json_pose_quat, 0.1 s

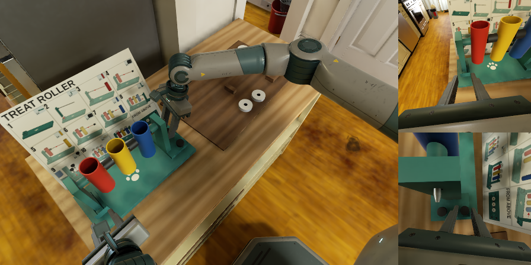R 755 -16 918, 6 29 -96, 98 -20 0, 39. L 627 314 988, 74 -1 -67, -1 -100 0, 40. Base. Camera 358 244 1623, 37 -40 -84, -73 -68 0
{"right": {"position": [0.755, -0.016, 0.918], "rotation": [0.094, -0.765, -0.627, -0.116], "gripper": 0.039}, "left": {"position": [0.627, 0.314, 0.988], "rotation": [0.003, 0.914, -0.005, 0.405], "gripper": 0.040}, "base": [0.000, 0.000, 0.000]}

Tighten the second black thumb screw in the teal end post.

{"right": {"position": [0.755, -0.017, 0.918], "rotation": [0.093, -0.767, -0.624, -0.116], "gripper": 0.040}}
